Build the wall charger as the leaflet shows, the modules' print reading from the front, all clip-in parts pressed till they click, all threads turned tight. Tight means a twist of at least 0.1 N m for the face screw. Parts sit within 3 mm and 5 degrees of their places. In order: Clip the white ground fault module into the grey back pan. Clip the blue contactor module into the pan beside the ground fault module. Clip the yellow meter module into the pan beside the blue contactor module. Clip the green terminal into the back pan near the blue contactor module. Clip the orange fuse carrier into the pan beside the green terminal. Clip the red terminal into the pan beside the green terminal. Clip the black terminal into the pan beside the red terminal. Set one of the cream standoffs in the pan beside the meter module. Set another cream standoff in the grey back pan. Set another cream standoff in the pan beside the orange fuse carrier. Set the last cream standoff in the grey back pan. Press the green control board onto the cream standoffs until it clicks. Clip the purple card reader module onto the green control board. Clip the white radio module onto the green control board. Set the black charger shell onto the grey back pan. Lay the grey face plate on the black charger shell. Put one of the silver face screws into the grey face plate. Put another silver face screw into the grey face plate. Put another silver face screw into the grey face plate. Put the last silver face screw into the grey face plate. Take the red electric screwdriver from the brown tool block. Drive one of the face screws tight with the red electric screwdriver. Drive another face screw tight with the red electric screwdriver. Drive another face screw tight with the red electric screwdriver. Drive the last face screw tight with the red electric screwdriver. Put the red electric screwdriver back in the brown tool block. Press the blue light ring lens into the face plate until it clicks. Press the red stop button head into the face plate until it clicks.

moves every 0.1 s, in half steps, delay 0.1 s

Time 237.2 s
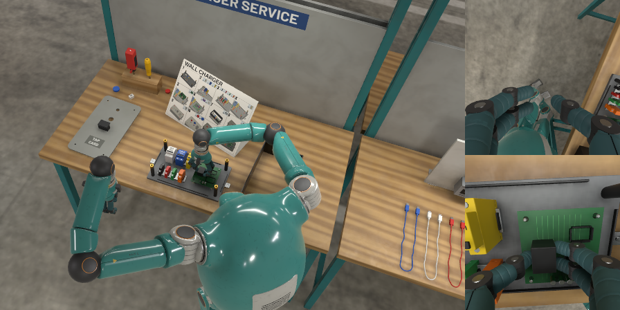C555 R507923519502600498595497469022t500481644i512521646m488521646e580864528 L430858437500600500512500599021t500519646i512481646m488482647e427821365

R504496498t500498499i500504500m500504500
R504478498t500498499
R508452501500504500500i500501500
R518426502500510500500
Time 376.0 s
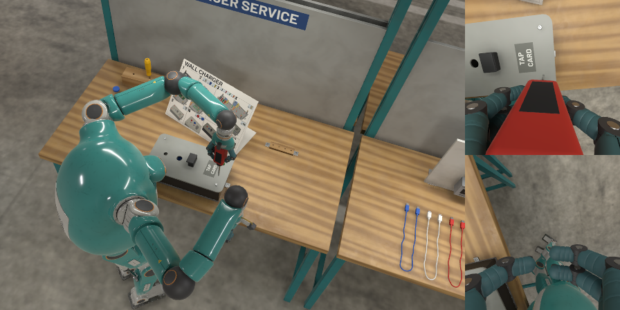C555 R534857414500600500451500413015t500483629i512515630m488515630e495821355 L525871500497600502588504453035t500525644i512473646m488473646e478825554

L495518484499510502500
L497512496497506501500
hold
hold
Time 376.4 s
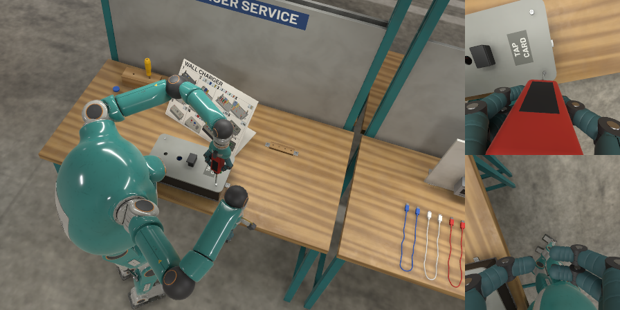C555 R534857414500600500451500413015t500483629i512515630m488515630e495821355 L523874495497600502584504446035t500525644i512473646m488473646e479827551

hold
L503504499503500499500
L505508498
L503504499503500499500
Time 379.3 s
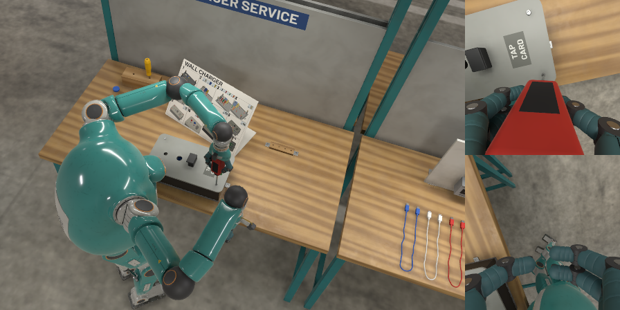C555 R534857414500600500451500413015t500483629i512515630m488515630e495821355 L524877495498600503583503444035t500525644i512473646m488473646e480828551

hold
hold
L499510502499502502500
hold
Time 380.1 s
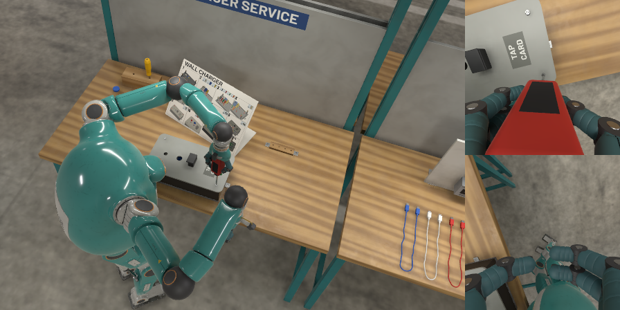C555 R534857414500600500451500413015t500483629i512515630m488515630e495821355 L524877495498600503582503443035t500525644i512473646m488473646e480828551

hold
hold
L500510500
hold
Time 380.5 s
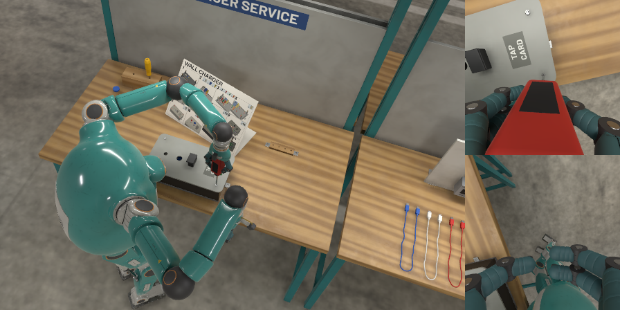C555 R534857414500600500451500413015t500483629i512515630m488515630e495821355 L524877495498600503582503443035t500525644i512473646m488473646e480828551

hold
L500512500500502500500
hold
hold
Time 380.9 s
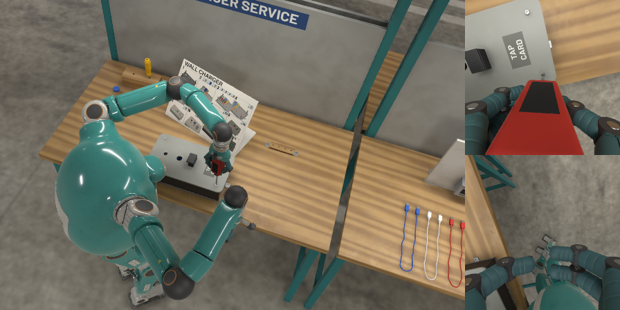C555 R534857414500600500451500413015t500483629i512515630m488515630e495821355 L524878495498600503582503442035t500525644i512473646m488473646e480829551

hold
L502510501499502502500
hold
L500510500
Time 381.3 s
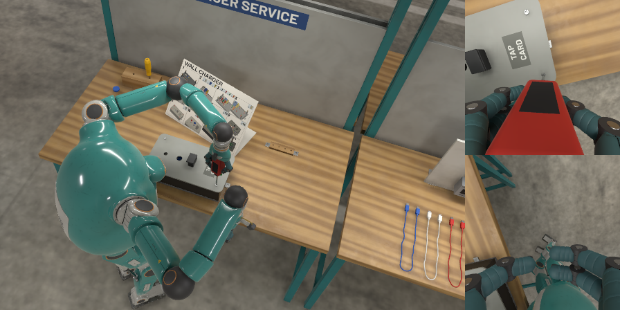C555 R534857414500600500451500413015t500483629i512515630m488515630e495821355 L524878495498600503581504442035t500525644i512473646m488473646e480829551

L500510500500502500500
hold
L499512502
hold
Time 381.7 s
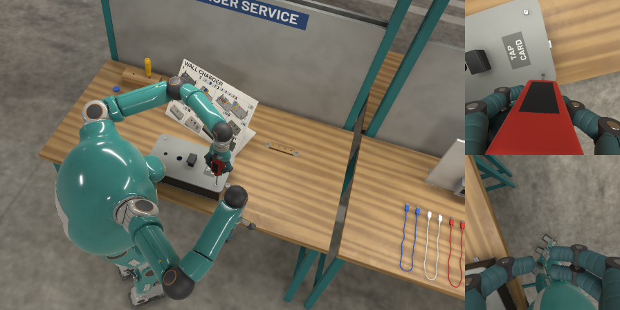C555 R534857414500600500451500413015t500483629i512515630m488515630e495821355 L524878495498600503581503441035t500525644i512473646m488473646e480829551

L500510500
L500510500502504501500
L502498501500500500500
hold
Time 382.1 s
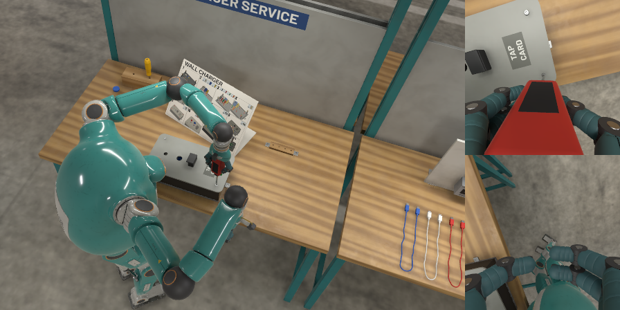C555 R534857414500600500451500413015t500483629i512515630m488515630e495821355 L524878495498600503581504442035t500525644i512473646m488473646e480829551

hold
hold
hold
L500500500500494500500
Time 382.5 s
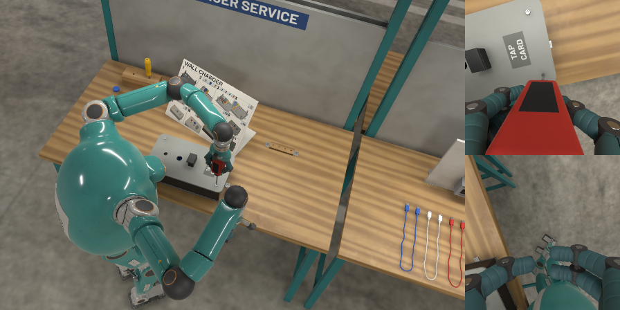C555 R534857414500600500451500413015t500483629i512515630m488515630e494821355 L524878495498600503582504443035t500525644i512473646m488473646e480829551

L500496500500486500500
L500482500500490500500
L496468504
L473464518498504499500
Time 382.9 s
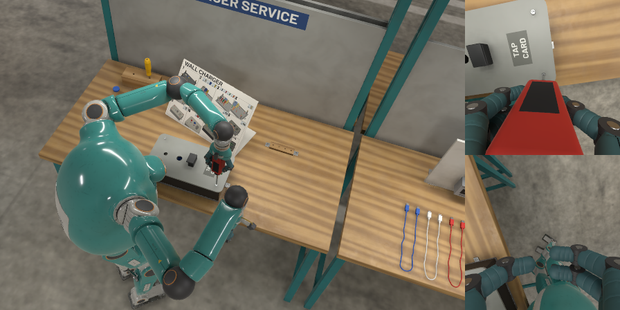C555 R534857414500600500451500413015t500483629i512515630m488515630e494821355 L524875495497600503586504450035t500525644i512473646m488473646e480828551

L448470532500510500500
L437488540500510500500
L444504537500510500500
L460510527499514502500
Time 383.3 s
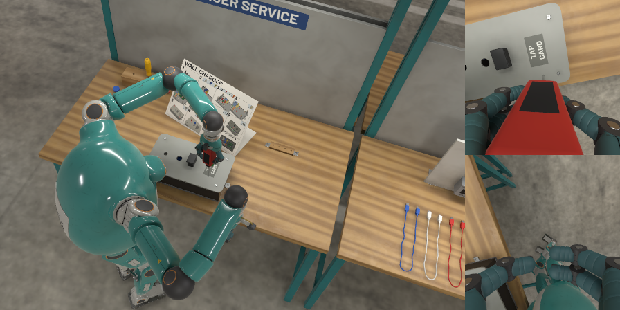C555 R534857414500600500451500413015t500483629i512515630m488515630e494821355 L513871502498600503583503445035t500525644i512473646m488473646e475825560

L474506516499518502500
L487504507502512501500
hold
hold
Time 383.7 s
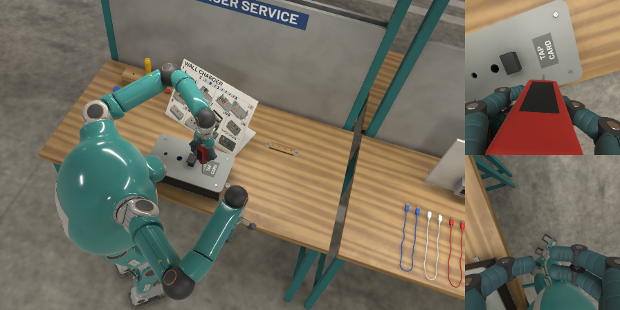C555 R534857414500600500451500413015t500483629i512515630m488515630e494821355 L508873505498600503577503437035t500525644i512473646m488473646e472826567

hold
B497502500
B487508500
B474516501
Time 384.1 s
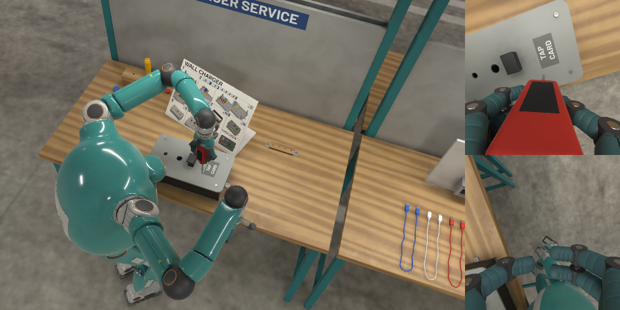C555 R534858414500600500451500413015t500483629i512515630m488515630e494821355 L508873505498600503577504437035t500525644i512473646m488473646e472826566

B463523501
B455528502
B453529502
B455528501
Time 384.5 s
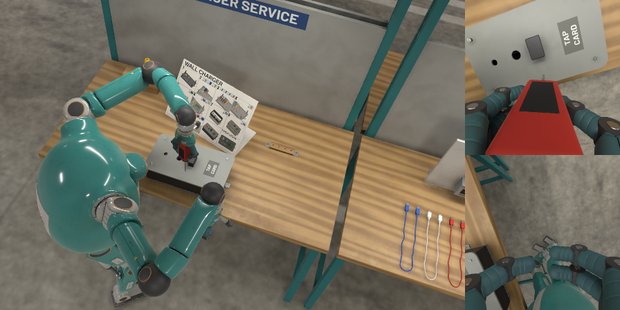C555 R513857417500600500451500413015t500483629i512515630m488515630e477821357 L487872507498600503578504437035t500525644i512473646m488473646e454826568

B462524501
B472517501
B485509501
hold
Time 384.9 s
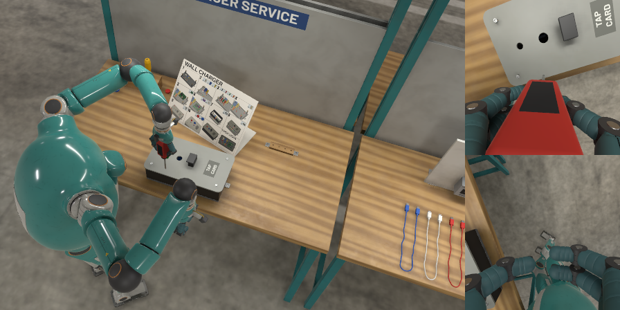C555 R494857419501600500451500413015t500483629i512515630m488515630e457821359 L468872509499600503578503437035t500525644i512473646m488473646e434826570

L512500499499500502500
L507500499
hold
hold
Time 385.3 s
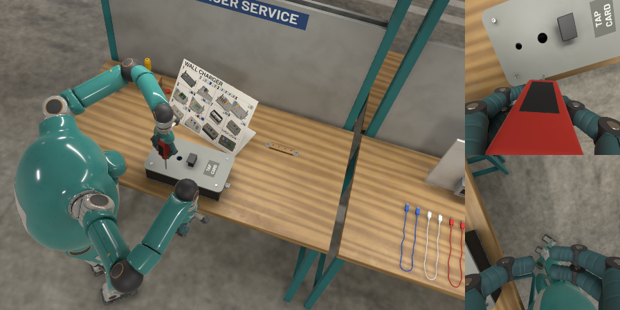C555 R496858419500600500452500413015t500483629i512515630m488515630e457821359 L470873509498600503578504438035t500525644i512473646m488473646e433826570

hold
hold
hold
hold
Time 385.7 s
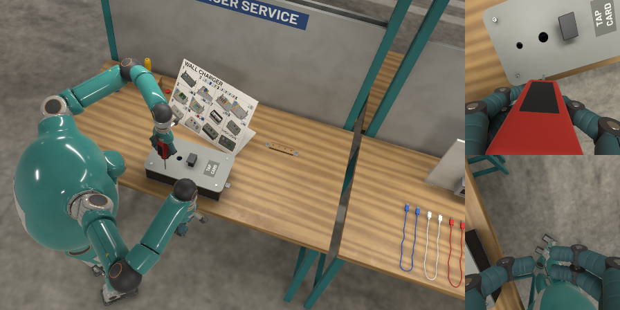C555 R496858419500600500451500413015t500483629i512515630m488515630e456821359 L469873509498600503578503438035t500525644i512473646m488473646e433826570

hold
L487496507
L474494516500502500500
L457492527500506500500
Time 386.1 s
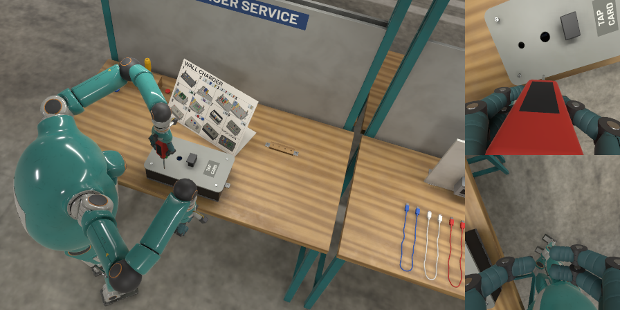C555 R495857419500600500452500413015t500483629i512515630m488515630e456821359 L467872510498600503578503437035t500525644i512473646m488473646e432826571

L444492535500508500500
L443496532500506500500
L452500527502506501500
L471508517
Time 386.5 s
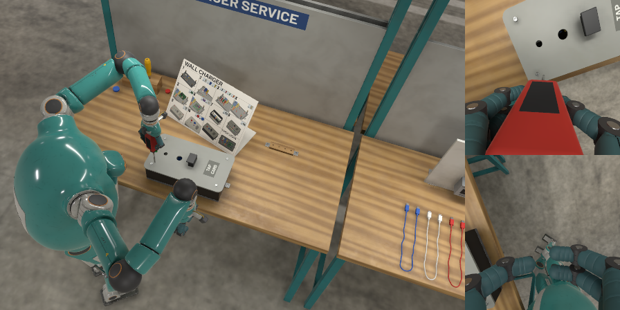C555 R495857419500600500452500413015t500483629i512515630m488515630e456821359 L456872516499600503575503433035t500525644i512473646m488473646e426826580

L487512507499502502500
L497508501
hold
L500498500
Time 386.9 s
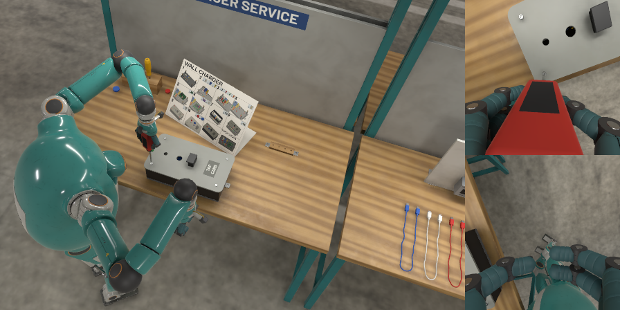C555 R495857419500600500451500413015t500483629i512515630m488515630e456821359 L453874518498600503574503432035t500525644i512473646m488473646e423827583

hold
L500500500
L501504498
L501508498503500499500
L501506498
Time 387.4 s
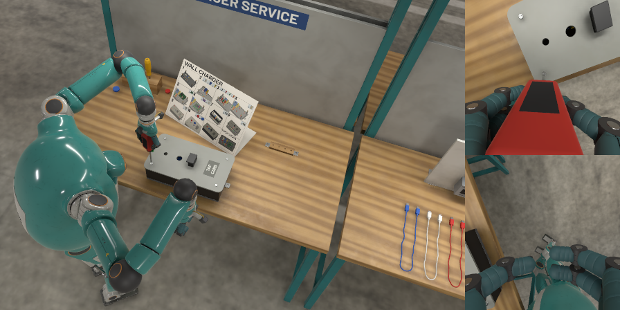C555 R495857419500600500452500413015t500483629i512515630m488515630e456821359 L453875518498600503574504432035t500525644i512473646m488473646e423828583

hold
hold
hold
L500502500
L500510500
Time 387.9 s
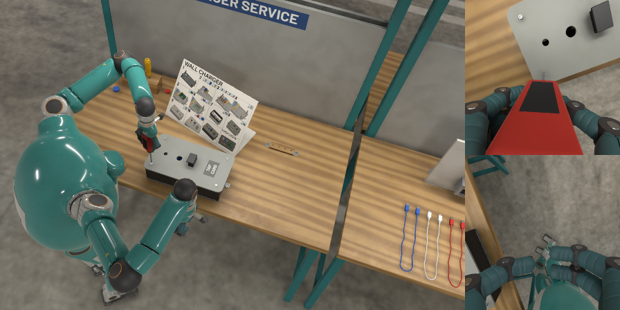C555 R495857419500600500452500413015t500483629i512515630m488515630e456821359 L453875518498600504574504432035t500525644i512473646m488473646e424828582

L500516500
L499516502500502500500
L499518502
L501516503
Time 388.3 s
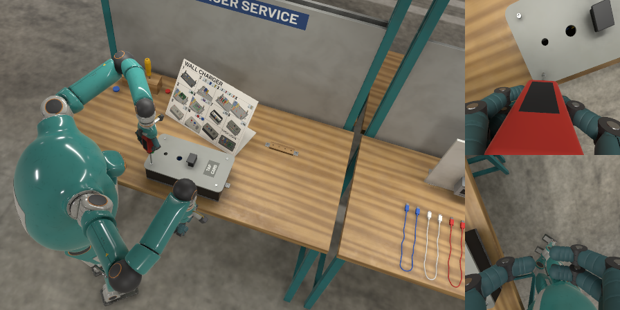C555 R495857419500600500452500413015t500483629i512515630m488515630e456821359 L453877518499600504573504432035t500525644i512473646m488473646e424829583

L501512503
hold
L499510502
L499508502500502500500
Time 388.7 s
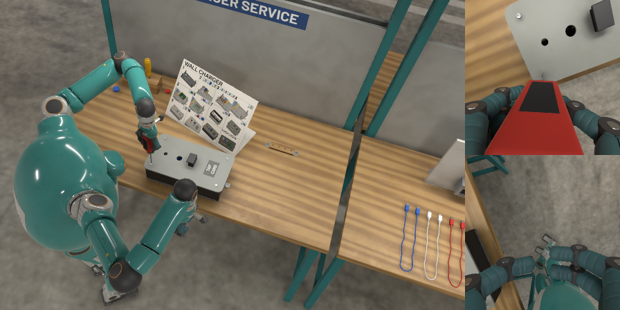C555 R495858419500600500451500413015t500483629i512515630m488515630e457821359 L453877518498600504573504432035t500525644i512473646m488473646e424829583

hold
hold
hold
hold
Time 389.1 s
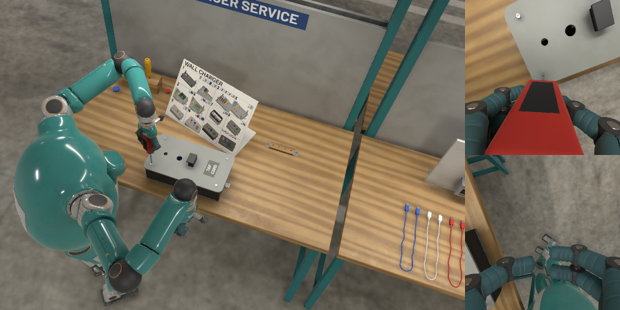C555 R495858419500600500452500413015t500483629i512515630m488515630e456821359 L453877518499600504572503431035t500525644i512473646m488473646e424829583

hold
L500508500
hold
L499510502
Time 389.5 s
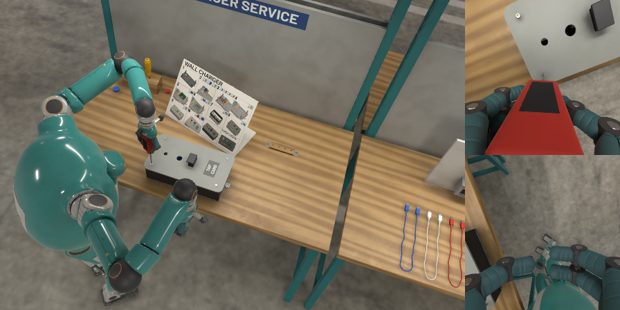C555 R495857419500600500452500413015t500483629i512515630m488515630e456821359 L453877518499600504572503431035t500525644i512473646m488473646e424829583

L501510503500502500500
hold
hold
hold
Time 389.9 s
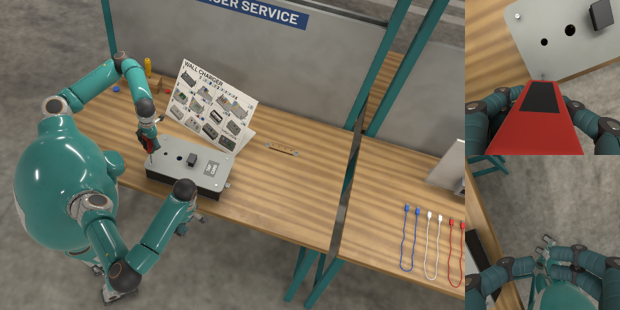C555 R495857419500600500451500413015t500483629i512515630m488515630e456821359 L453877518499600503572503431035t500525644i512473646m488473646e424829583

L500510500
L500510500502502501500
hold
hold
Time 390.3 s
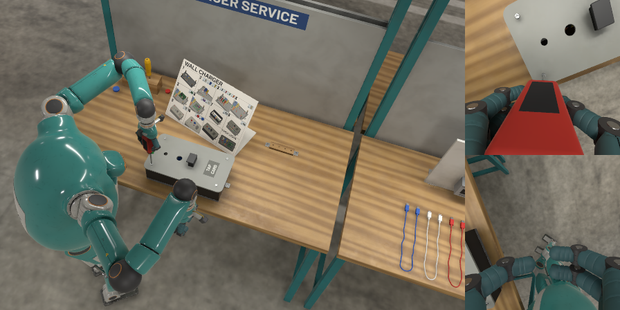C555 R495857419500600500452500413015t500483629i512515630m488515630e456821359 L453877518498600504571504430035t500525644i512473646m488473646e424829583

L499508502500502500500
L499510502
hold
hold
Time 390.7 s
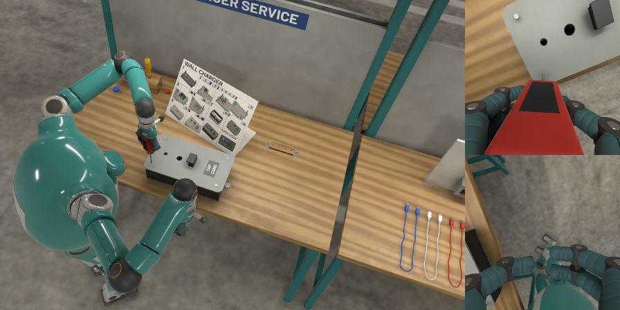C555 R495857419500600500452500413015t500483629i512515630m488515630e456821359 L453877518499600504571504429035t500525644i512473646m488473646e424830583

hold
hold
hold
hold
